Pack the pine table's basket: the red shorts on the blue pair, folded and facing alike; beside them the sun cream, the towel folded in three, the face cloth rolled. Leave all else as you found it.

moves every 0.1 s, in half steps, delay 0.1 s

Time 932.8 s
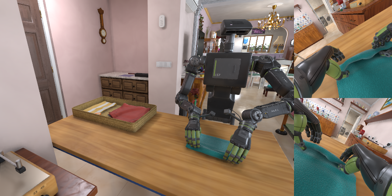C518 R567618411499584446456451425014t515533624i521563625m504562625r488557622l473559609e573596532 L594617390471596504558514580047t515484624i521423625m504423625r488422622l472420609e696563429

L500502498520502488500
R502496502
L502496502
hold
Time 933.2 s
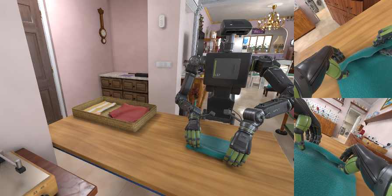C518 R567618411499584446456451425014t515533624i521563625m504562625r488557622l473559609e573596532 L595618390481596518559496581047t515484624i521423625m504423625r488422622l472420609e690559427

hold
L508498500496498502500
L516500498494498504500e518498498
L520500498494500504500
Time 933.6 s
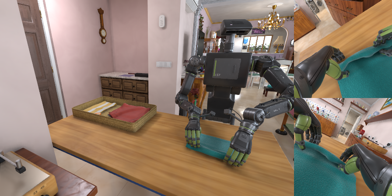C518 R567618411499584446456451425014t515533624i521563625m504562625r488557622l473559609e573596533 L595618390480597517559498581047t515484624i521423625m504423625r488422622l472420609e691559427

L518498498494500504500
L512498500
L504498500
hold
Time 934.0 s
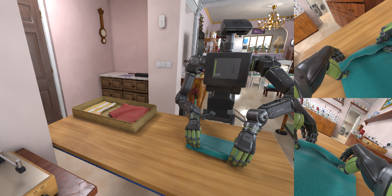C518 R567618411499584446456451425014t515533624i521563625m504562625r488557622l473559609e574596533 L599618389478597513558502581047t515484624i521423625m504423625r488422622l472420609e695559427

hold
Lt500496500i500504500m500505500r500505500l501506500
L498498504
L498498502496502502500t500496500i500504500m500505500r500506500l500505500
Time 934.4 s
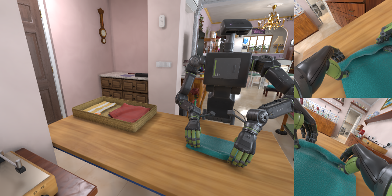C518 R567618411499584446456451425014t515533624i521563625m504562625r488557622l473559609e574596532 L598618389478597513558502581045t515483624i521423625m504424625r488423622l472421609e695559427

L500498502494502504500t500496500i500504500m500505500r500505500l500504500
L500498502494500504500i500504500
L500498502496500504500t500497500i500504500
L502496500494500504500t500500501i500499500m501500500r500502500l500502500
